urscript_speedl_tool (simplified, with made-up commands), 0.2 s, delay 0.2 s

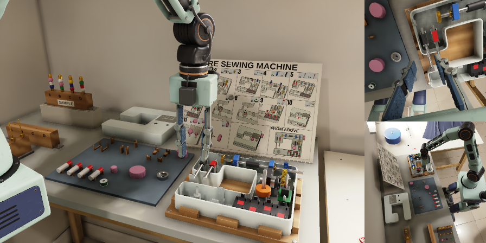R 21 335 656, -1 100 -1, 93 0 -37, 44. Base. Camera 449, -1 37 93, 100 2 0

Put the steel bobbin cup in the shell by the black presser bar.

speedl(in_tool([0.015, -0.154, 0.087, 0.00, 0.00, 0.00]), a=5)
rq_move(174)
set_base([0.000, 0.000, 0.00])
